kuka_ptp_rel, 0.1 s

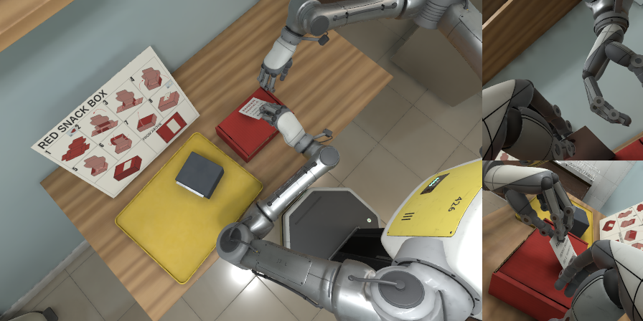R joints 67 46 -64 94 104 -61 -34, 632 -82 126, -11 1 -99, 3 100 0, 37, tips 14 24 134, 25 78 136, 6 77 135, -11 78 131. L joints 42 30 -70 127 136 97 -103, 582 26 143, 82 4 -57, -57 -3 -82, 0, tips 17 -44 134, 26 -56 136, 7 -57 135, -11 -46 60. Torso joints 776. Base. Camera 375 346 939, 18 -18 -97, -71 -71 0

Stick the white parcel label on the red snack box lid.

R: PTP_REL {A1 0.87, A2 -2.27, A3 -0.94, A4 -0.94, A5 -1.01, A6 0.85, A7 1.54}
L: PTP_REL {A1 -0.54, A2 -0.11, A3 -0.67, A4 -0.05, A5 -0.86, A6 0.13, A7 0.31}
SET_torso({t1 -1.3})
